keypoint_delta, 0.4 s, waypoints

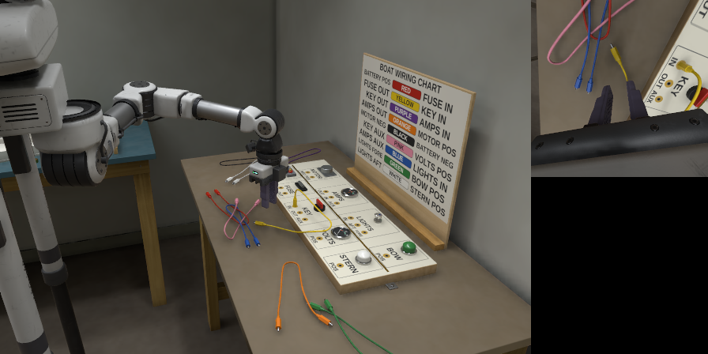R 3 607 1108, -1 100 0, 64 1 76, 23. Base. Camera 700, 0 43 90, 100 1 0

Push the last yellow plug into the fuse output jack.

R543540482414475550403475558 B500500500
